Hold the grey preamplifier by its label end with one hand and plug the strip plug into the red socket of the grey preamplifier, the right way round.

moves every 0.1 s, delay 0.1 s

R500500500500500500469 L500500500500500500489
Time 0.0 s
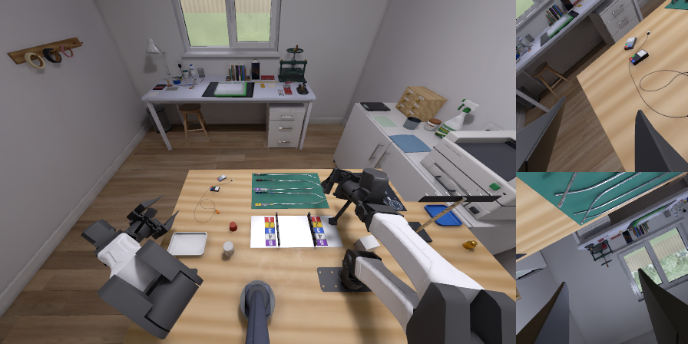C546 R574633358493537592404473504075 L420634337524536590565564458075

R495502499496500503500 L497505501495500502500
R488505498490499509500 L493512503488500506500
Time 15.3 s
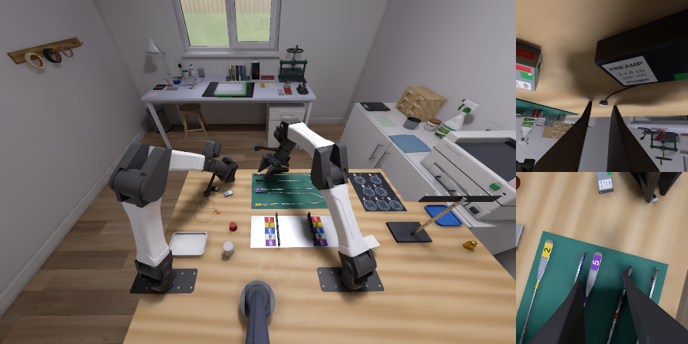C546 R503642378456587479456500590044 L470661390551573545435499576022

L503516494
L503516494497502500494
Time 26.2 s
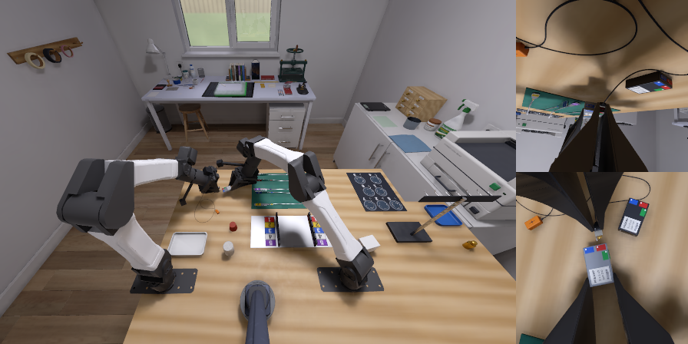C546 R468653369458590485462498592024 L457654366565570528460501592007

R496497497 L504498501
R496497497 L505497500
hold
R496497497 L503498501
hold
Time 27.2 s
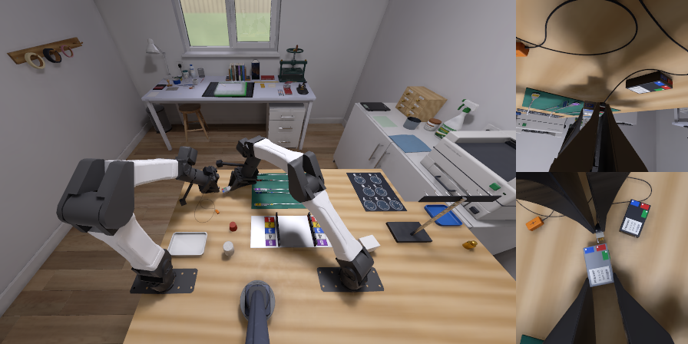C546 R467653369458590485461498592024 L457654366565570528460501592007

R491493495500498504500 L508493503500498495500
L508493504501499496500
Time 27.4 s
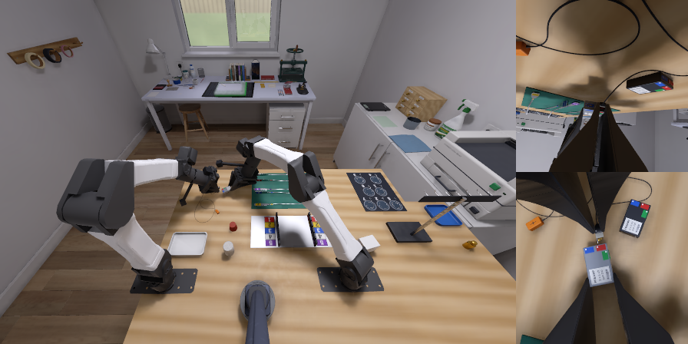C546 R467653369458590485461498592024 L457654366565570528459502591007

hold
hold
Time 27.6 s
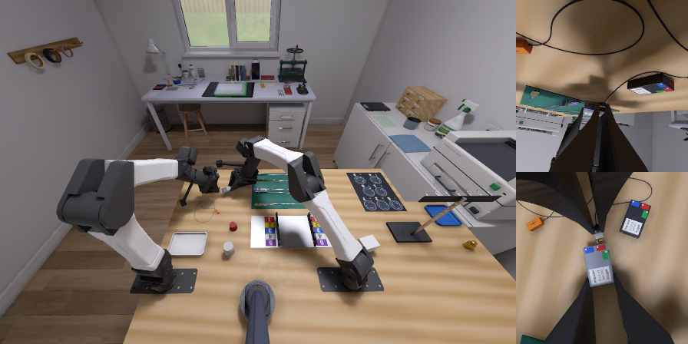C546 R467653368458589485461498592024 L457654366565570528458503590007

L507493504502500496500
R491493495 L508493504501498496500
L507493504501499496500
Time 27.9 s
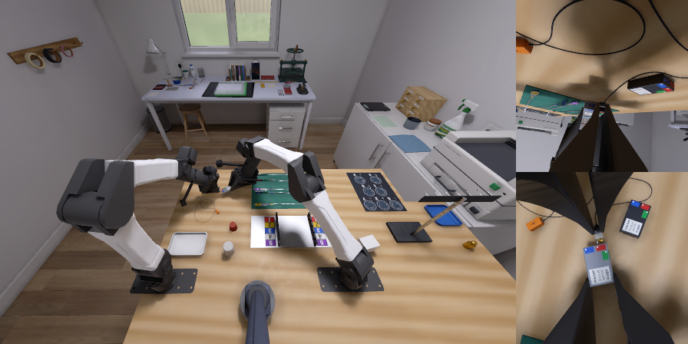C546 R467653368458589485461498592024 L458653366566570528457504590007

L507493505502500496500
R491494495
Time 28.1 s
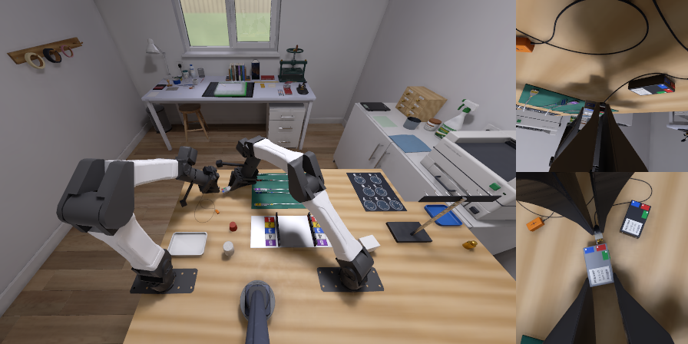C546 R467653368458589485461498592024 L458653366566570528456505590007

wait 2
R483490489499496507500 L515486510509506495500
R475486482498494510500 L524480514514511493500
R468482475496491513500 L531474518518514491500
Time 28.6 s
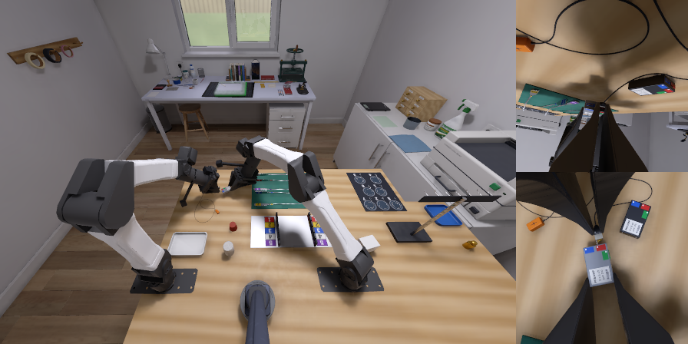C546 R467653368458589485461498592024 L458653366566570528456505590007

R462479469496490516500 L537469521521516489500
R461479468495489516500 L537468521520515488500
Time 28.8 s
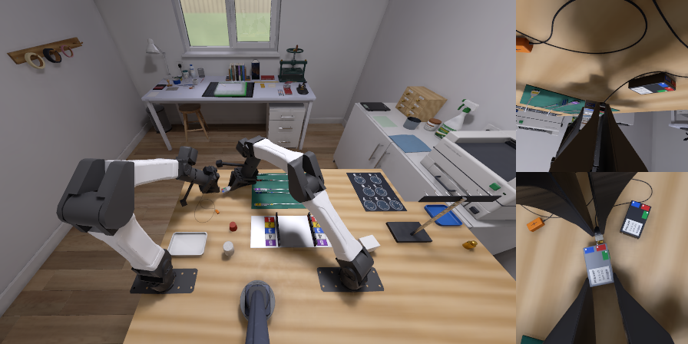C546 R467653368458589484461498592024 L458653366566570528458503591007

L536468520
L535468520517512487500
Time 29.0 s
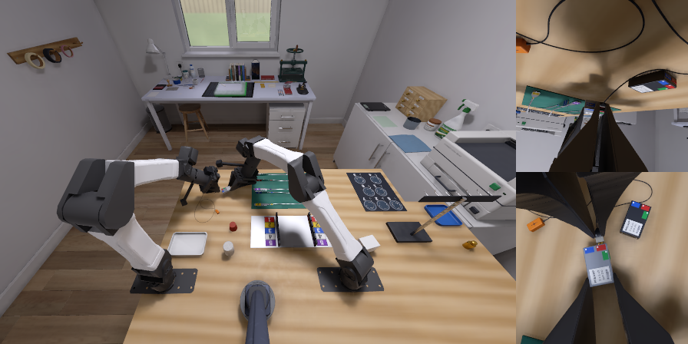C546 R467653368457589484461497592024 L459653366566569528460502591007

L535468520517512487500
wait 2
R460479468495492515500 L534467523520514488500
R458479468494493515500 L533466526523515489500
R457478468494494515500 L533465528525516490500
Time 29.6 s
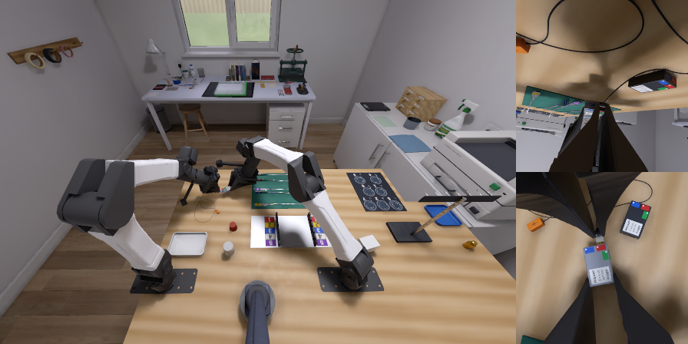C546 R467653368457589484461498592024 L459653366566569528460501592007

R457478467493494515500 L534465528525517490500
R457477467 L534465527524515489500
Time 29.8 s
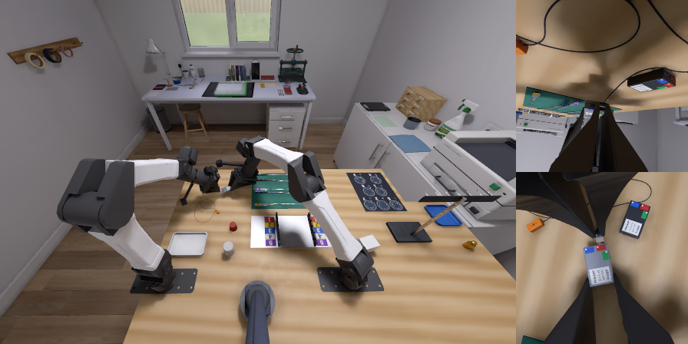C546 R466653368457589484462498592024 L459653366566569528462500592007

R457477466495491516500 L535465526522514488500
hold
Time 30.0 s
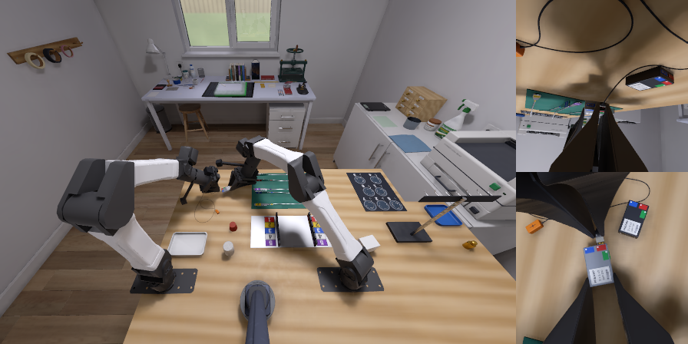C546 R466653368457589484463499593024 L458653367566569528464497593007

L535465525520512487500
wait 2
R457476464498486518500 L537465518514510484500
R456475462501481519500 L539465513509507481500
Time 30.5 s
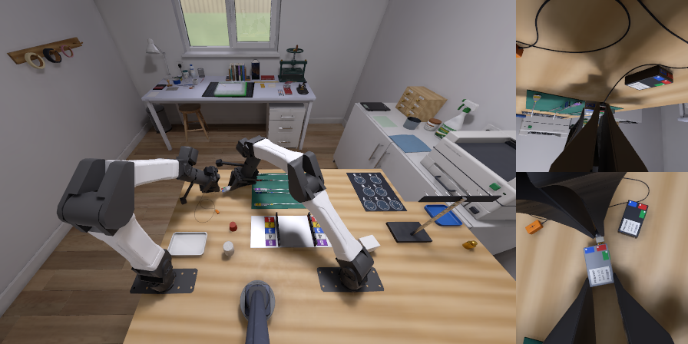C546 R466653368457589484463499593024 L458653367566569528464497593007

R456474460502479520500 L541465511506506480500
R455474460502478520500 L542464511506506480500
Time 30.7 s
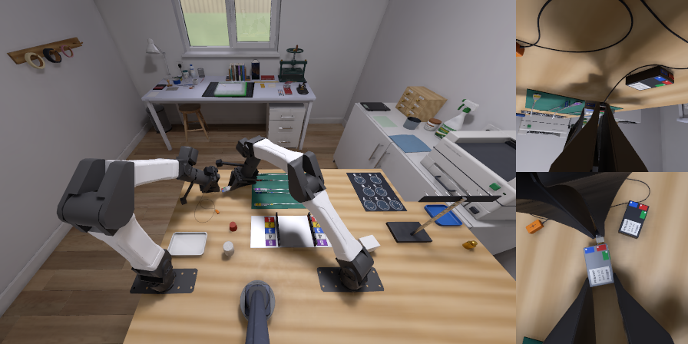C546 R466652368457589484461498592024 L459653367567569528463499593007

L541464513
R455474462499484519500 L540464515512510482500
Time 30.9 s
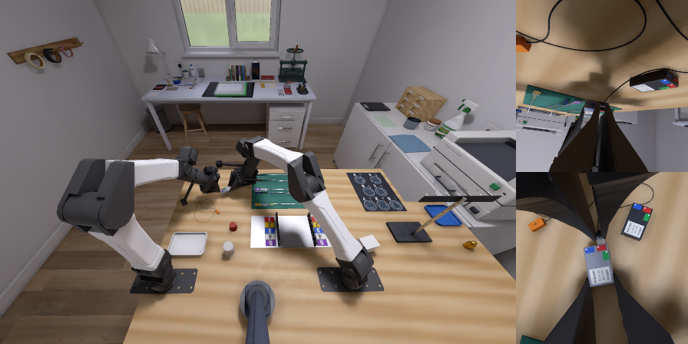C546 R466652367457589484458496591024 L459653366567569528460503591007

L540465516514512483500
L539465517
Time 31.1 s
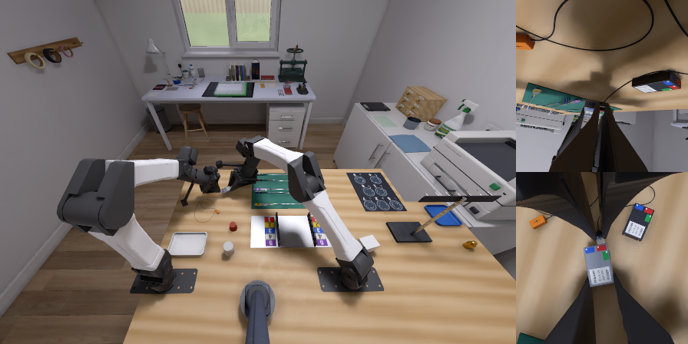C546 R466652367457589484456495590024 L459653366567568528459504591007

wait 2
R450471455494486520500 L542458523519514482500
R447468448492484522500 L544452528523515481500
R446467447 L545450529524515481500
R449468449492485521500 L543452528523515482500
R462476462494489516500 L534463523518512486500
R479485477497493510500 L523475517513508490500
R495493493500498504500 L511486509507504495500
R509500505502502498500 L501496502501501499500
R512501509503503496500 L495502499499499501500
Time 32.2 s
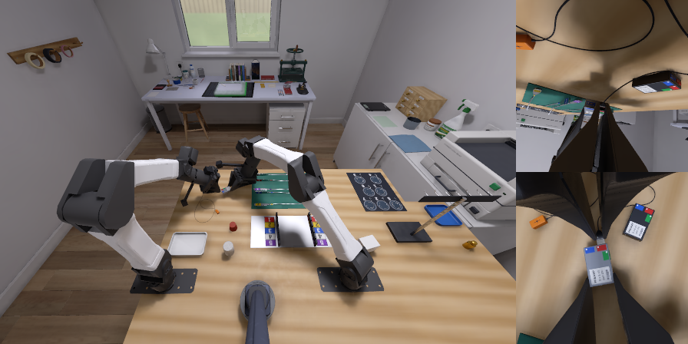C546 R467653367457589484457495590024 L459653366567569527459504591007

R512501510 L491505496497498503500
R511501510 L490506496496497503500
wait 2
R505499504502501498500 L495502499499499501519
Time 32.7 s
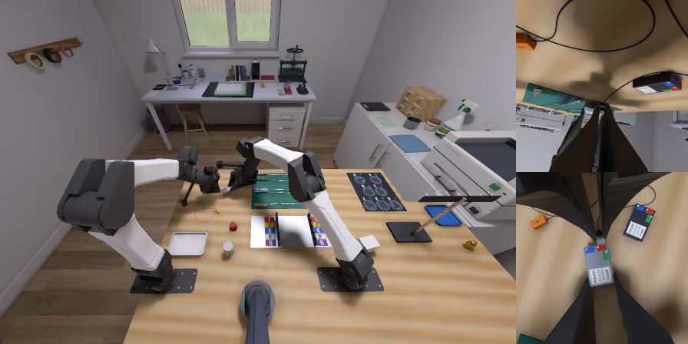C546 R468653368457589485458495590024 L458653365566570528458505590007

R502498502501500500500 L498499502500500500500
R502498501 L499498503501500500500
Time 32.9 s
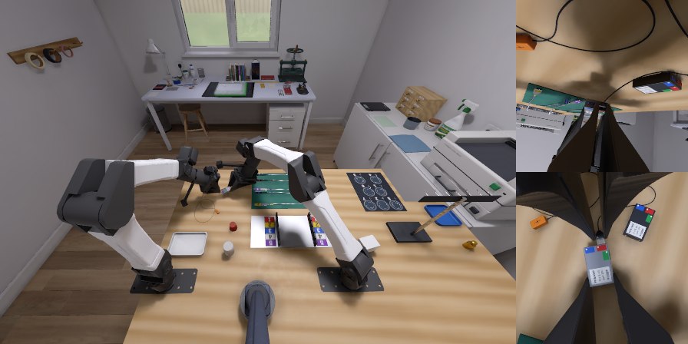C546 R468653369458589485458495590024 L458653365566570528458505590020

R501497501500500501500 L498497500500500500500
L493489489498503500500
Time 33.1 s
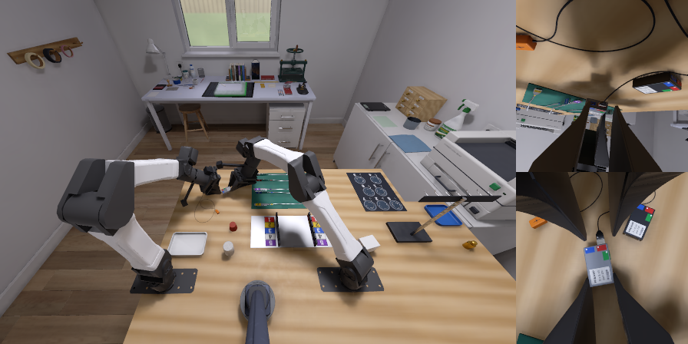C546 R468653369458589485458495590024 L458653366566569528458505590026

L487479476496506499500
L477465469496508499500
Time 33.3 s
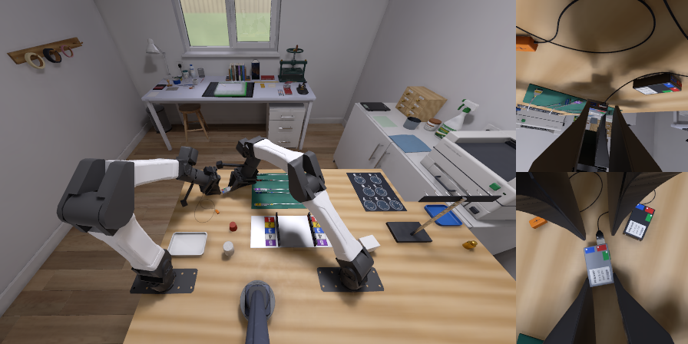C546 R468653368458589485458495590024 L458654365566570526458505591026

L469448470499508498500
L464440476503506498500
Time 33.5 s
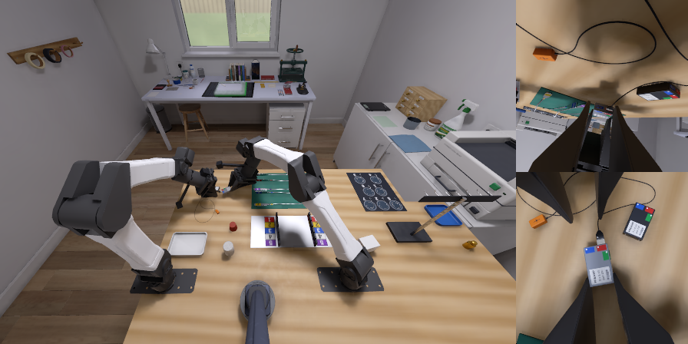C546 R468653368457589485458495590024 L454651360566572522460509591026

R501499501 L461442479505504497500
R501509502499500502500 L463451477504503498500
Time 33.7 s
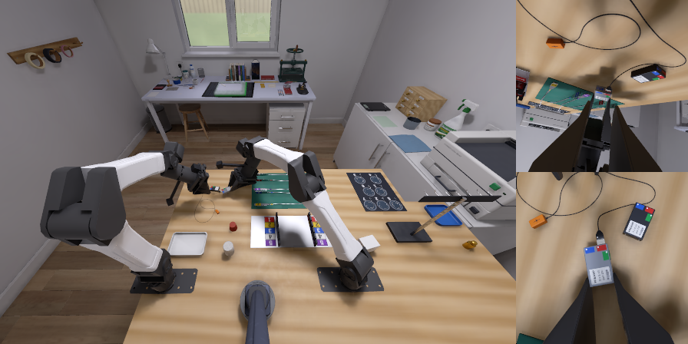C546 R468653368457589485458495590024 L448643359566571524460506592026

R500520503497499503500 L467461476503502498500
R500527503 L474468481503500498500
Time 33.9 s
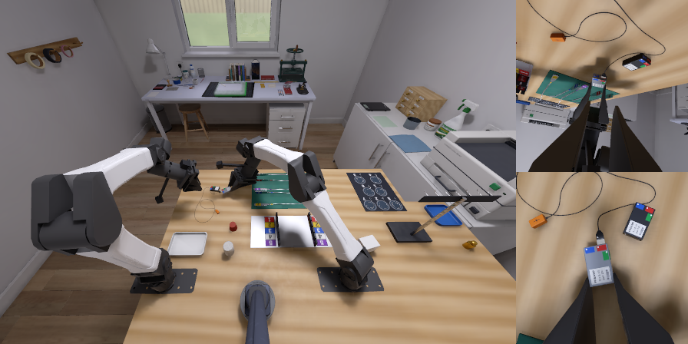C546 R468654368458589485458495590024 L441637357566570526459504591026

R500529504496499503500 L479472487504499498500
R500533502 L487477493505499498500
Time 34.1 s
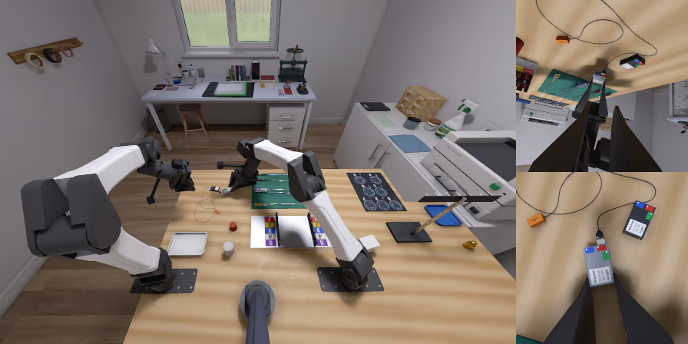C546 R468655369456589485458495590024 L436634355566570527458504591026

R501534499495499500500
R502530497
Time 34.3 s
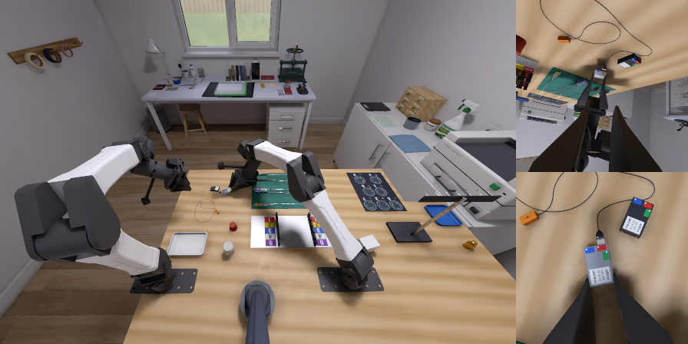C546 R468657370456588484458495591024 L434632354566570529457504590026

R503525497496499500500
hold
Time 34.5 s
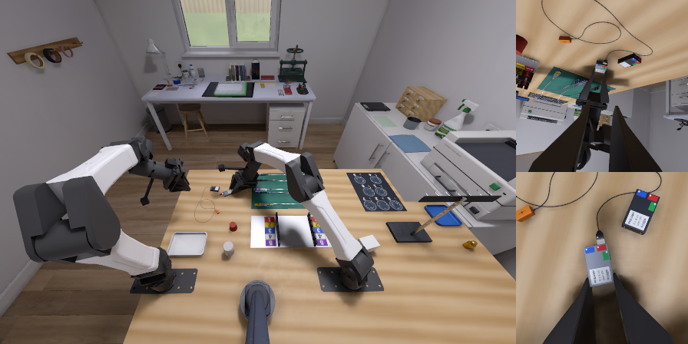C546 R468660369457588483458497591024 L434632353566569528457504590026

hold
hold
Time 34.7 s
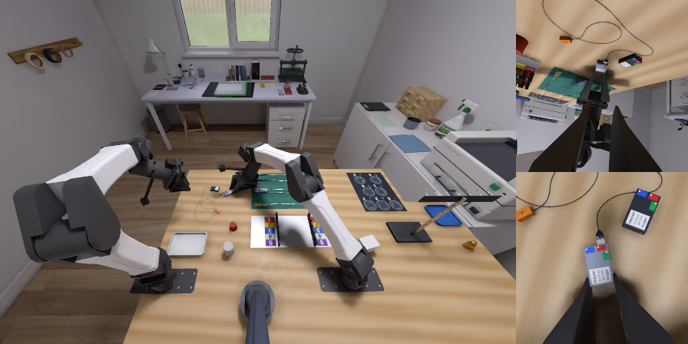C546 R468660369456588482458497591024 L434632353566569528457504590026

R502518498498499499520
hold
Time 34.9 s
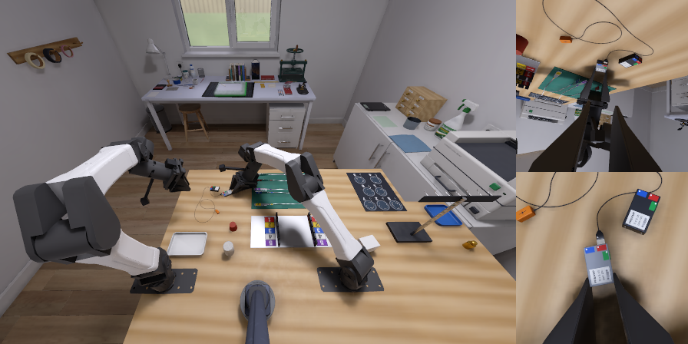C546 R468660369455588482458498591024 L434632353566569528457504590026

hold
hold
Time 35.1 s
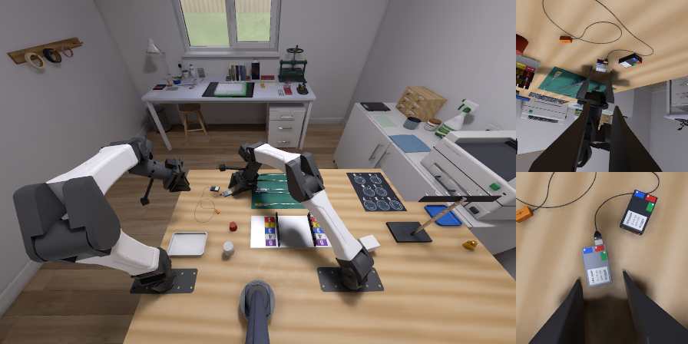C546 R468660370455587482458497591044 L434632353566569528458504590026

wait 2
R507506495
R513485493496497498500
R521462494497496499500
R529440499500495501500
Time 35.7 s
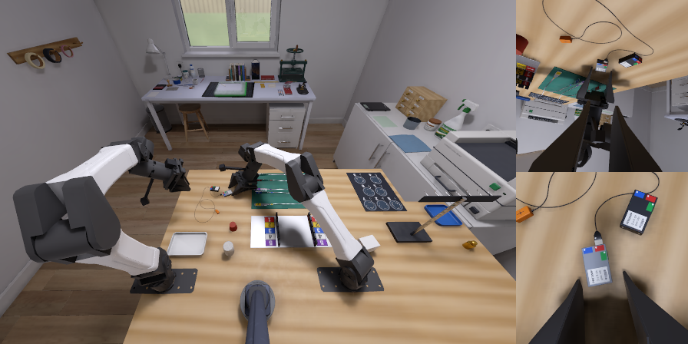C546 R468660370455587482458497591044 L434632353566569528458504590026

R537427506505496505500
R545426509508498507500
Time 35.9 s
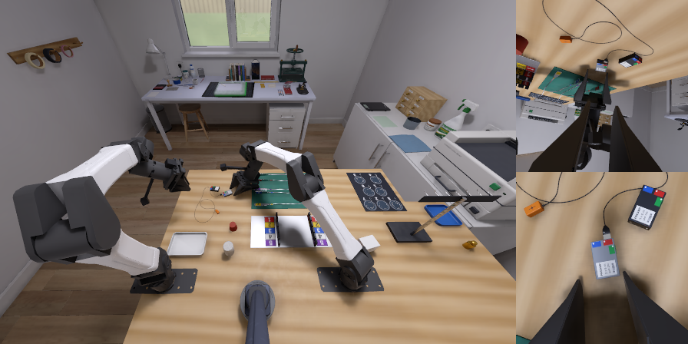C546 R471658369457588479456500590044 L434632353566569528458504590026

R550432505
R551447496505499505500
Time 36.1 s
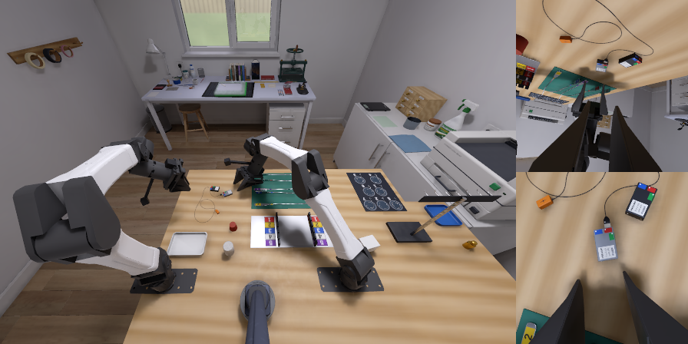C546 R477650371456588481456497590044 L434632353566569528458504590026

R546466489502499503500
R539483484498500501500
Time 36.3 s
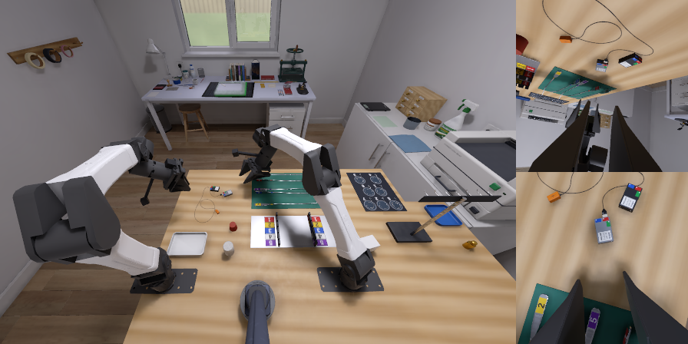C546 R485640373453587486457491590044 L434632353566569528458504590026

R529490484
hold
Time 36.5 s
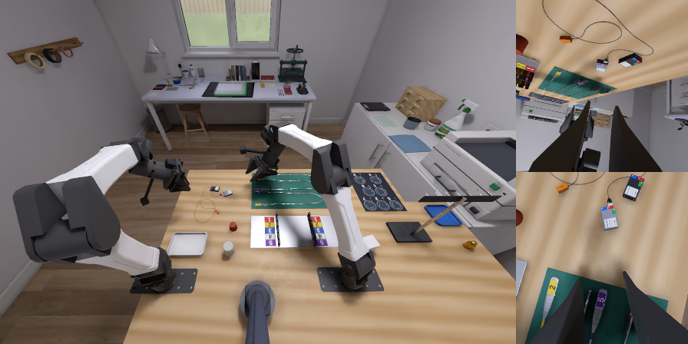C546 R491638371454587486458493591044 L434632353566569528458504590026

hold
hold
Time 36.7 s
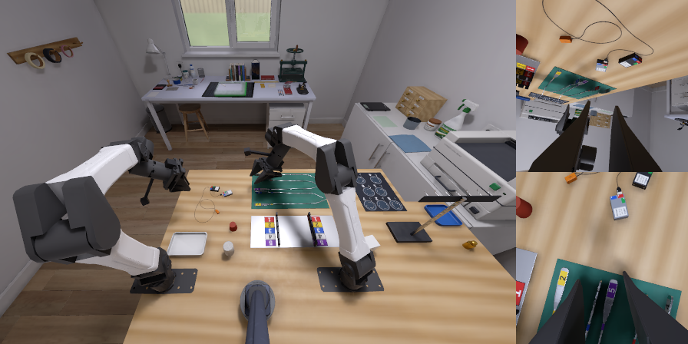C546 R495639369455588483459496591044 L434632353566569528458504590026

hold
hold
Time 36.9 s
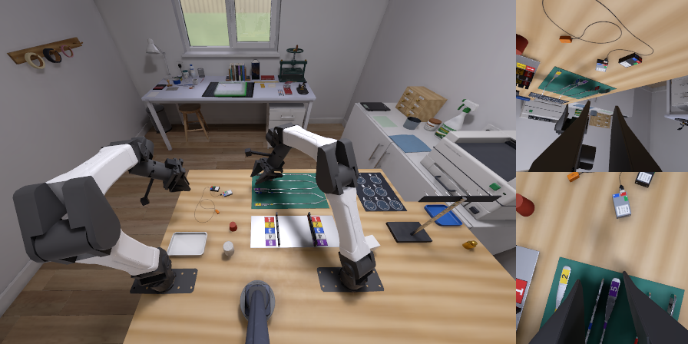C546 R496639369455588483458496591044 L434632353566569528458504590026

hold
hold
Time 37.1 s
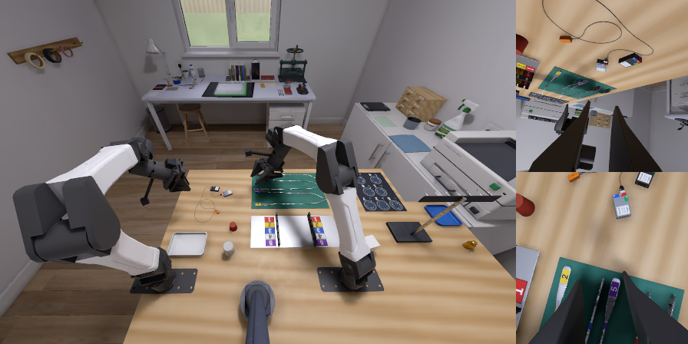C546 R495639369455588483458496591044 L434632353566569528458504590026

hold
hold
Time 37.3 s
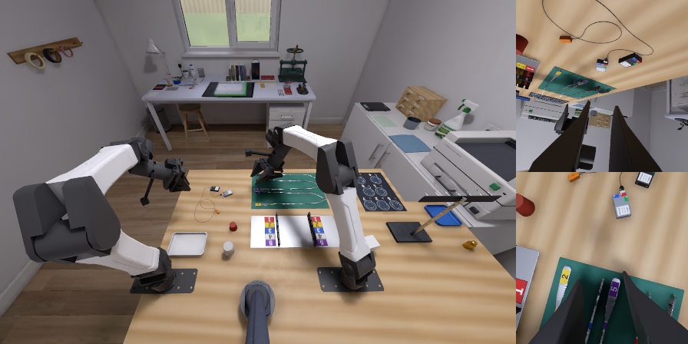C546 R495639369455588483458496591044 L434632353566569528457504590026

hold
hold
